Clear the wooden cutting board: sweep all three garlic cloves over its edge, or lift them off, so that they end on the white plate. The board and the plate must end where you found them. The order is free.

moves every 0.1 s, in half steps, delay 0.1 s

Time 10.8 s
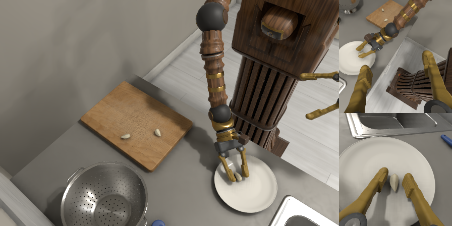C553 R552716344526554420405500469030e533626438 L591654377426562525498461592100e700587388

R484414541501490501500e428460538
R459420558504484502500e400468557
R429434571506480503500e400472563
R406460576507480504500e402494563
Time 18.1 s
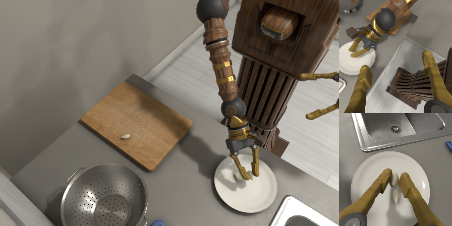C553 R560706339526568431406501466016e533619439 L591654377426562525498461592100e700587388

R527560508e546570481 Le474504475
R515546519e534552489
R509534524e528538492 Le474504475
R506520527e521524493
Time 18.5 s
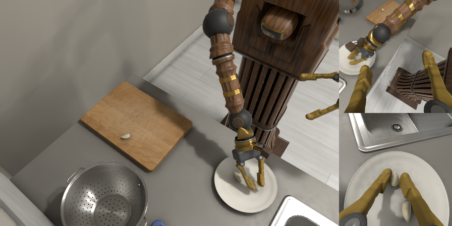C553 R564715336524567430405500468016e538631436 L591654377426562525498461592100e700587388

R506512527500502500515e520516495
hold
R504506527
hold
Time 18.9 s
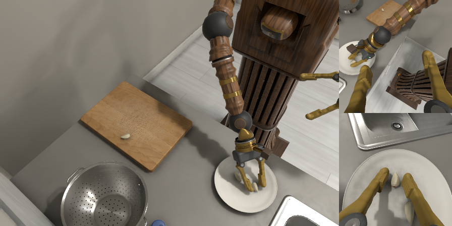C553 R564717336524567430405501468031e538633436 L591654377426562525498461592100e700587388

hold
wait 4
R502502526
hold
R502504526500500500500
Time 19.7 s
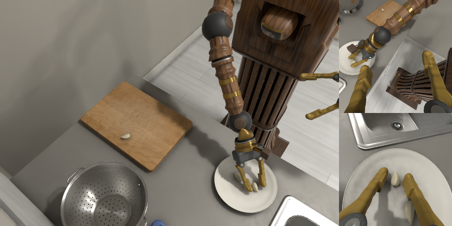C553 R564717336524567430405500468031e537633436 L591654377426562525498461592100e700587388

hold
hold
hold
R504484527
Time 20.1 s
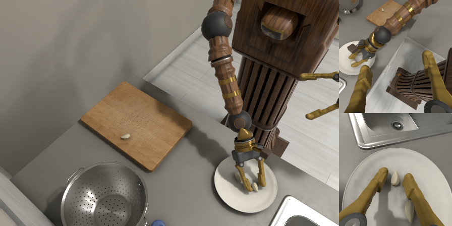C553 R564717336524567430405500468031e537633436 L591654377426562525498461592100e700587388

R501466533500502500511
R491446539500510500500
R478434541500518500500
R454434547500528500500
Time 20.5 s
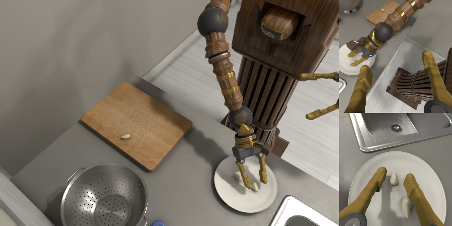C553 R563712338523567429405500469042e532630438 L591654377426562525498461592100e701587388

R431440555500536500500
R412456559499540501500
R402470557500544500500
R400486554500544500500
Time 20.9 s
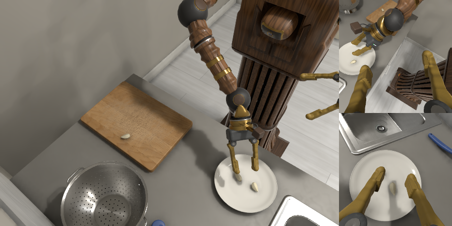C553 R552700344508566425401500489042e517626446 L591654377425562525498461592100e701587388

R401496550500544500500
R406502549500544500500
R408504549500546500500
R410504547500546500500
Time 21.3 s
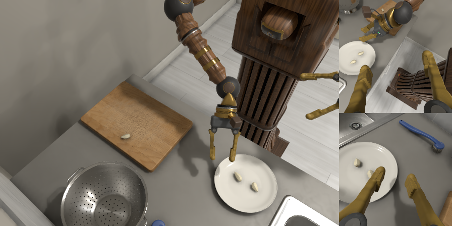C553 R534698353488565425401500516042e507626454 L591654377426562525498461592100e701587388

R413504547500546500500
R413502547501544499500
R414502546501544499500
R411500546500544500500
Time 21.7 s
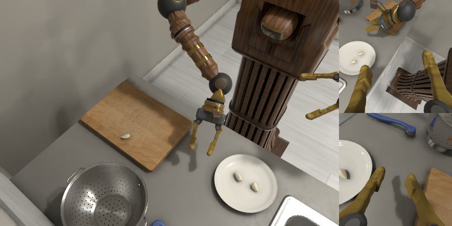C553 R516699361467565432411501545042e502627460 L591654377426562525498461592100e701587388

R414502546500546500500
R411502549500546500500
R411502549500546500500
R407502550500544500500
